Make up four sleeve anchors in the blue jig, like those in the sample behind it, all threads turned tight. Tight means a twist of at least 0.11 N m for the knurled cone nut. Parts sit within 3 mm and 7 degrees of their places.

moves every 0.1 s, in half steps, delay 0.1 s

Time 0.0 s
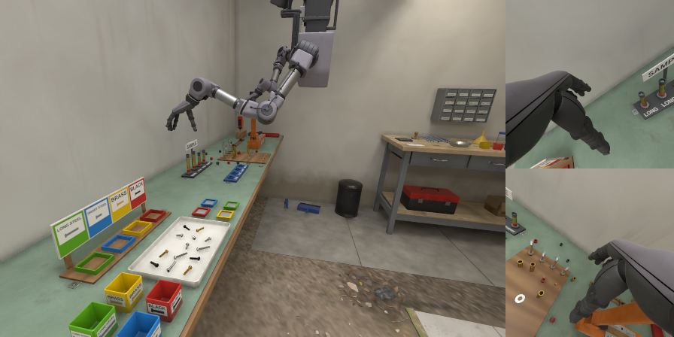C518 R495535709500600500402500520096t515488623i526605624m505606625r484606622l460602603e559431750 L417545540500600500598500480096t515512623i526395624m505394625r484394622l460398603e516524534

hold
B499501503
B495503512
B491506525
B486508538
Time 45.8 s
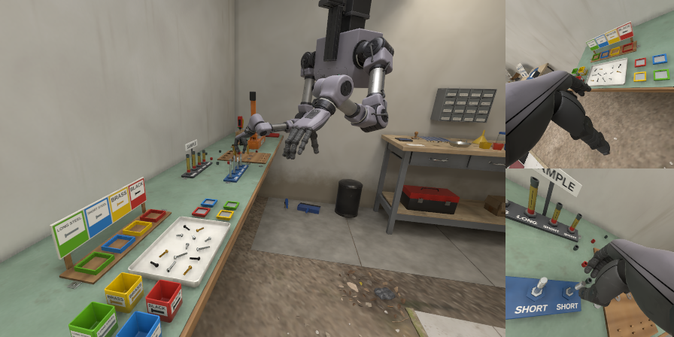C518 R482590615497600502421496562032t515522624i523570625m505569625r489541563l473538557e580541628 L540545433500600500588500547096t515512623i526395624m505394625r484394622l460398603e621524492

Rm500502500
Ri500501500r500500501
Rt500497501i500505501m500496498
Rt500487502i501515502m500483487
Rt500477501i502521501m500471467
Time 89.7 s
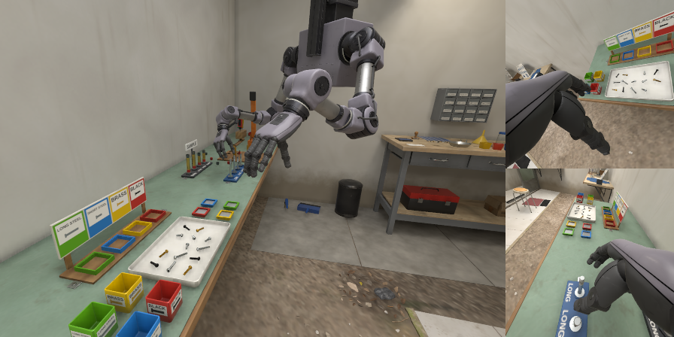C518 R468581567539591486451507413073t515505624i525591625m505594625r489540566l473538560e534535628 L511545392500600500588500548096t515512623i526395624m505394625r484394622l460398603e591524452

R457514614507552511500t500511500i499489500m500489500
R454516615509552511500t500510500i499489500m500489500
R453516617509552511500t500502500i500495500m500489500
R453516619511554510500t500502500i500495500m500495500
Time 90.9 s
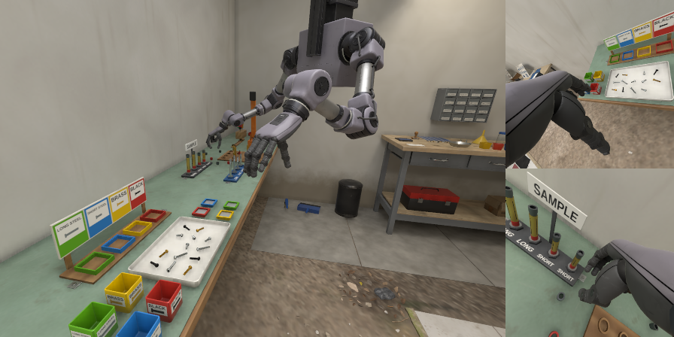C518 R437589640501599488401503511034t515522624i523571625m505573625r489540565l473537559e536514661 L511545393500600500588500548096t515512623i526395624m505394625r484394622l460398603e591524452

R466554579515546499500t500499500
R478570552513542498500i500501500
R490568522510532497500t500499500
R498550506507520498500
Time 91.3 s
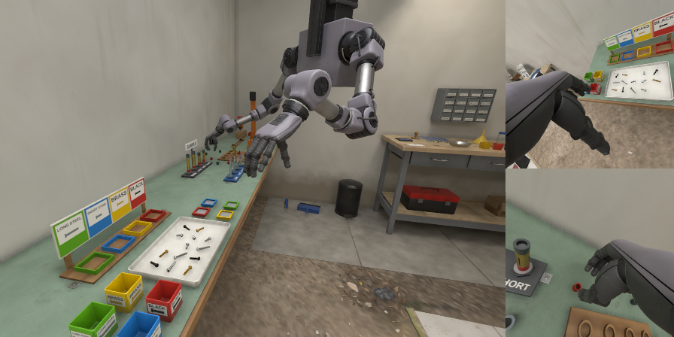C518 R429600658499600497410501544036t515522624i523573626m505572626r489540566l473537560e529523649 L511545393500600500588500548096t515512623i526395624m505394625r484394622l460398603e591524452

R499530502504510499500
R500516500503504499500
R501506498
hold
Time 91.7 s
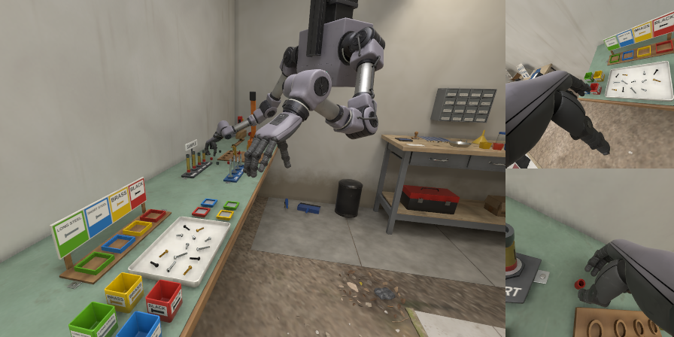C518 R429607659500600499415500552036t515521624i523573625m505572626r489540566l473537560e525526640 L511545393500600500588500548096t515512623i526395624m505394625r484394622l460398603e591524452

hold
hold
R500512500t500501500m500499500
R501524498502500501500t500505500i500496500m500495500
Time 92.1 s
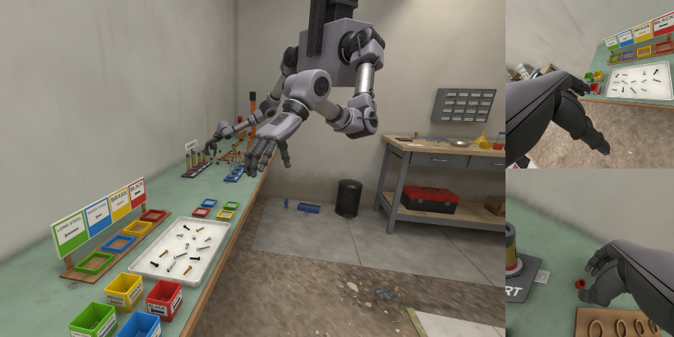C518 R429607659500600500415500552036t515521624i523573625m505572626r489540566l473537560e525526640 L511545393500600500588500548096t515512623i526395624m505394625r484394622l460398603e591524452

R501528496t500508500i499493500m500492500
R501524498t500510500i499490500m500494500
R499514502t500504500i500495500m500494500
Rt500504500i500495500m500495500
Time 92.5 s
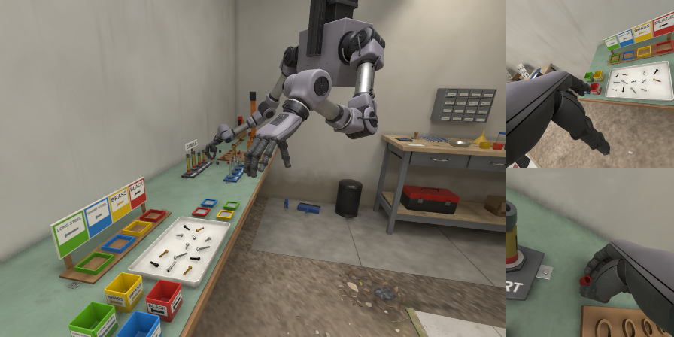C518 R429613659500600500415500552019t515530625i522564625m505565626r489540566l473537560e522528636 L511545393500600500588500548096t515512623i526395624m505394625r484394622l460398603e591524452

Rt500503499i500498500m500497499
Rt501513496i499493498m500494497r500500498l500500498
Rt500502499i500498499m500499499r500499500l500501500
Rt501507498i500495498m500496499r500500499l500500499
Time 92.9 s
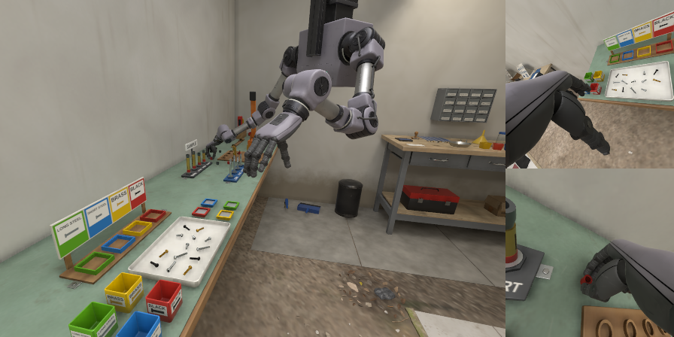C518 R429613659500600500415500552012t515534624i522562625m505560624r489540565l473538559e522528635 L511545393500600500588500548096t515512623i526395624m505394625r484394622l460398603e591524452

R500498500t501514496i499491498m500493498r500500497l500500498
R501486498t502520494i499490497m500491497
R501472498t502518494r500500497l500500498
R504456495500492500500t501515495i499491497m500493497r500500497l500500498
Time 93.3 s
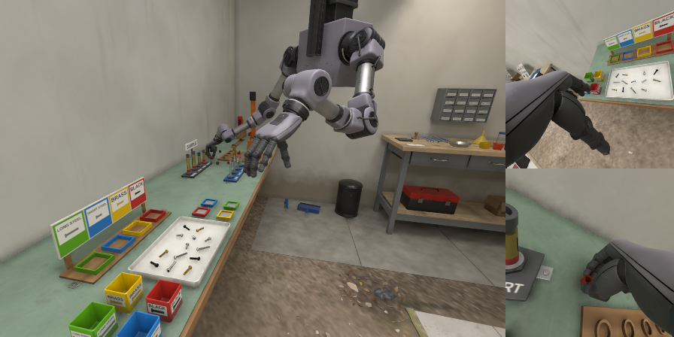C518 R429611658500600501415500552010t515535624i522561625m505559625r489540563l473538557e523528636 L511545393500600500588500548096t515512623i526395624m505394625r484394622l460398603e591524452

R508444484500482500500t501511497i499493498m500494498l500500498
R522444448500470500500t500508498i500495499m500496499r500500497l500500498
R536452413498462499500t500506499i500496499m500497499r500501497l500501498
R547462394498460499500t500504499i500497499m500498499l500501498
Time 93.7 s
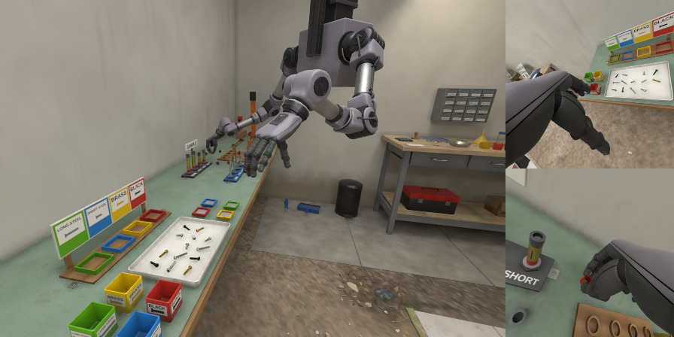C518 R431601653499600501409499541011t515534624i522561625m505559625r489540560l473538555e531525646 L511545393500600500588500548096t515512623i526395624m505394625r484394622l460398603e591524452

R550464386498456499500t500503499r500502499
R550466384498456499500t500502499i500498499m500499499r500501501l500501500
R549466383499456497500t500502499r500500503l500500502
R550466384499456497500i500499500m500501500r500499504
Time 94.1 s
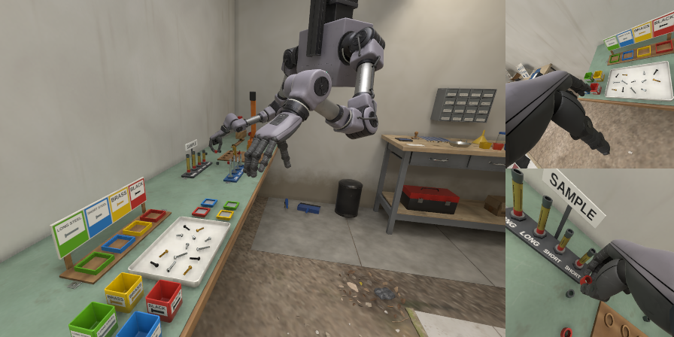C518 R443592626499600501400499507013t515532624i522561625m505559625r488542558l473539553e542525651 L511545393500600500588500548096t515512623i526395624m505394625r484394622l460398603e591524452

R549466383498456499500t501505499i500498500m500499500l500499502
R550468384498456499500t501508498i500496499m500497499r500500499l500500499
R549468383498456499500t501508498i500495499m500496499r500500497
R549466382498454499500l500501498
